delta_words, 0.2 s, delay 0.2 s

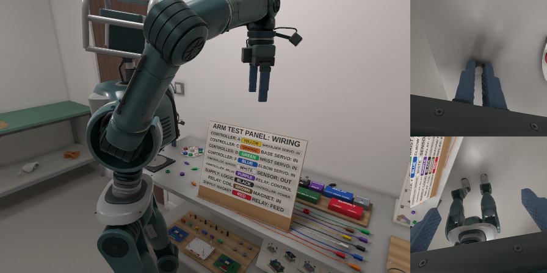R 139 145 683, 0 100 0, 4 0 -100, 110. L -211 686 1568, 1 100 0, 53 -1 -85, 11. Base. Camera 701, 0 37 93, 100 0 0

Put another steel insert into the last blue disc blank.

R right 0 L right 24 up 42 near 10 tipnear 3 tipleft 4 close 11 B500500500
